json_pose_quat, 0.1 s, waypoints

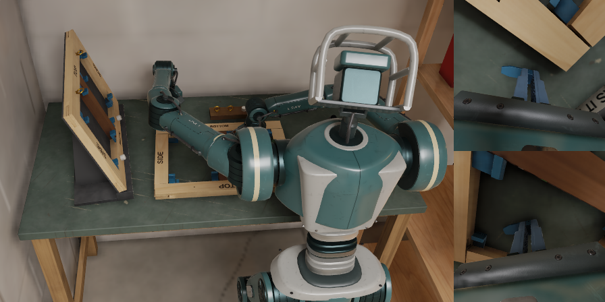R 357 146 17, 0 0 -100, 81 59 0, 8. L 589 419 17, 0 0 -100, -37 93 0, 8. Base. Camera -825 408 1149, 73 -11 -67, -11 -99 4
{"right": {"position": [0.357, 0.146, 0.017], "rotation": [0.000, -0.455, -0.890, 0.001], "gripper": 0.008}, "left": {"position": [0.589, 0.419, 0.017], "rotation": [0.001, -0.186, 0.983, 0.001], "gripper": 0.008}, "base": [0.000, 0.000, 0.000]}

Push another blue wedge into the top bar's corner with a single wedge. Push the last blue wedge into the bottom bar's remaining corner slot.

{"right": {"position": [0.357, 0.142, 0.031], "gripper": 0.000}, "left": {"position": [0.584, 0.418, 0.035], "rotation": [0.002, -0.181, 0.983, -0.002], "gripper": 0.000}, "base": [0.000, 0.000, 0.001]}
